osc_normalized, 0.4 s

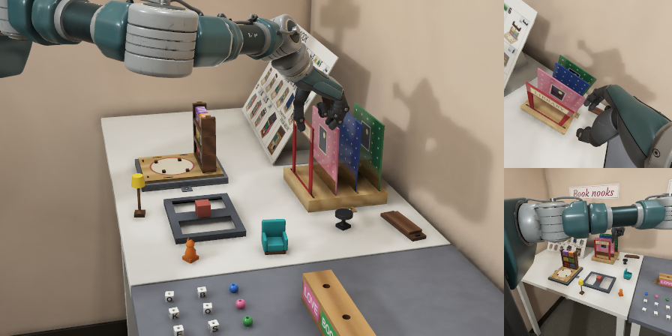R 530 -419 1000, 8 14 -99, 92 -40 2, 47, tips 15 16 124, 24 78 125, 6 78 125, -10 40 66, -21 39 60. Base. Camera -440 -1279 1462, 62 67 -40, 74 -68 1

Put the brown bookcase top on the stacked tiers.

[0.167, -0.447, -0.300, -0.076, 0.055, 0.027, 0.01, 0.000, 0.000, 0.000, 0.000, 0.000, 0.000, 0.000, 0.000, 0.000, 0.000, 0.000, 0.000, 0.000, 0.000, 0.000, 0.000, 0.000, 0.000]
